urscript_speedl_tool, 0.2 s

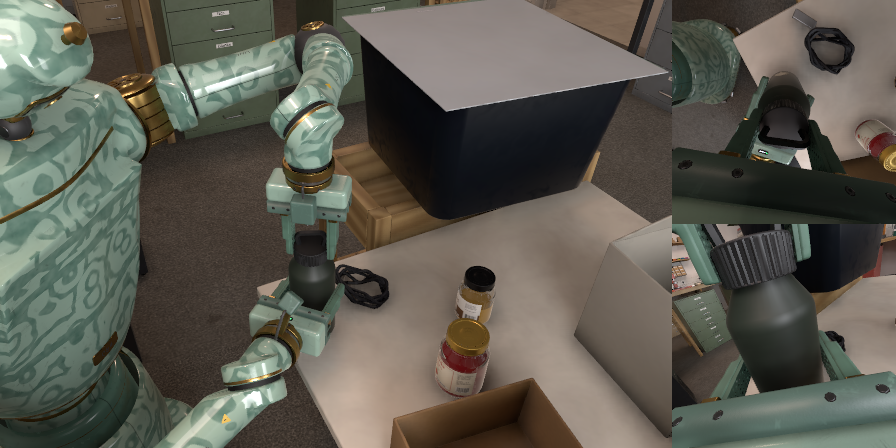R -31 641 656, 36 7 93, 93 0 -36, 70. L -35 550 645, 0 100 1, 98 0 -20, 51. Camera 723, 0 62 79, 100 0 0

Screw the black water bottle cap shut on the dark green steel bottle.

speedl(in_tool([0.000, 0.000, 0.000, 0.00, 0.00, 0.00]), a=5) # right
rq_move(115) # right
speedl(in_tool([0.000, 0.000, 0.002, -0.01, -0.02, 2.02]), a=5) # left
rq_move(161) # left
